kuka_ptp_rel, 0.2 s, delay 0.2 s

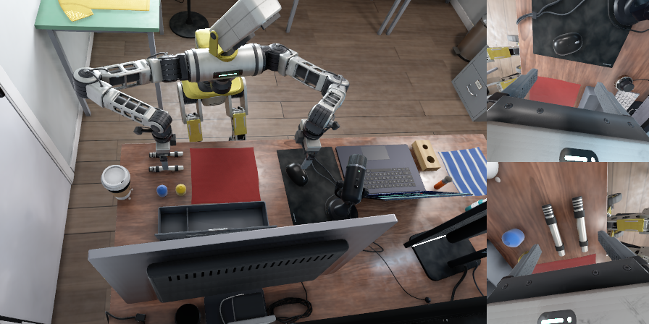R joints 131 73 -124 128 -78 88 -30, 328 -288 77, 0 0 -100, -99 14 0, 110. L joints 105 31 -76 76 98 -114 -52, 495 177 219, 0 0 -100, 99 -17 0, 110. Torso joints 282. Base. Camera 1010 -309 1216, -45 23 -86, 26 96 12

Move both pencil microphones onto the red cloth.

R: PTP_REL {A1 -1.37, A2 0.47, A3 -0.64, A4 0.49, A5 -1.67, A6 -1.20, A7 0.09}
L: PTP_REL {A1 0.01, A2 -0.06, A3 -0.01, A4 -0.06, A5 -0.01, A6 -0.01, A7 -0.01}
